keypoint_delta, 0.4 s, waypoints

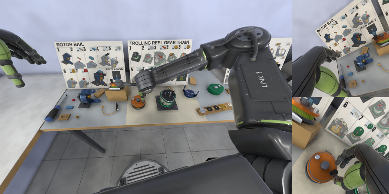R -15 422 367, -1 100 -3, 2 3 100, 23, tips 15 28 124, 24 66 126, 6 66 126, -10 40 65, -22 40 59. L -341 166 249, 0 100 0, 22 0 -98, 96, tips 15 12 123, 21 -106 124, 4 -106 125, -13 -107 122, -28 -104 102. Base. Camera 495, 0 75 66, 100 0 0

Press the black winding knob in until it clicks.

R500490515502502508501500499t500500500i500500500m500500500r500500500l501499500 L500500500500500500500500500 B500500500
